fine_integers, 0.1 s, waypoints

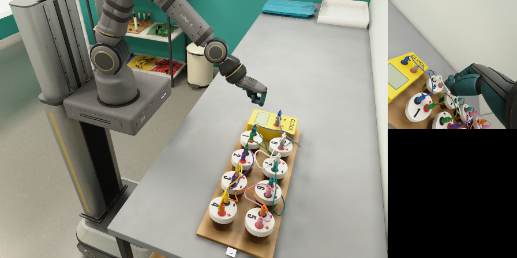R 539 37 192, 14 0 -99, 99 0 14, 0, tips 29 55 86, 17 36 53, 4 34 54. Base. Camera 659 -735 730, -30 71 -63, 92 38 -1
53860,3679,19195,21501,21507,1490,0,2882,5462,8591,1692,3554,5337,438,3352,5386,0,0,0

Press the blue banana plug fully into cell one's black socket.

53354,5528,12791,21408,21587,1467,0,2890,5518,8559,1684,3514,5354,453,3365,5421,1,2,1
